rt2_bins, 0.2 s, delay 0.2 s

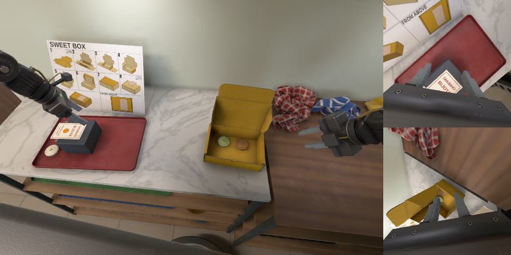R 511 -282 181, 34 39 -85, -66 -54 -52, 34. L 502 519 131, 24 -25 -94, -72 -70 0, 74. Base. Head 11 53. Camera 123 14 671, 59 11 -80, 19 -98 0

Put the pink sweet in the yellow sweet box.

0 128 128 128 128 128 128 177 124 166 128 128 128 113 83 128 128 128 128 128
